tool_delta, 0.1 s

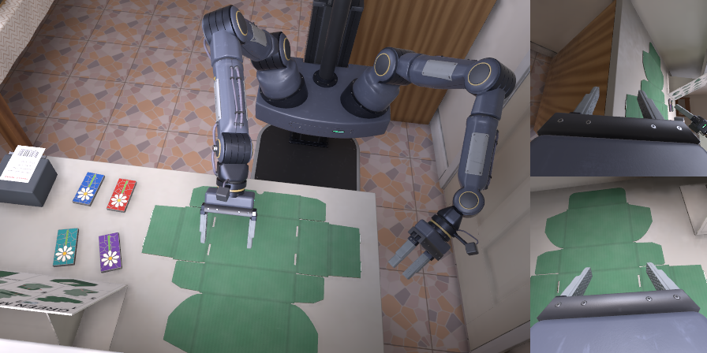R -42 937 459, -6 78 -63, -99 0 10, 100. L 389 983 416, -65 54 -54, -66 -74 6, 70. Base. Camera 1790, 4 82 57, 100 -5 0

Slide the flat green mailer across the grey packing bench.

R520489544499505499500 L500500500500500500500
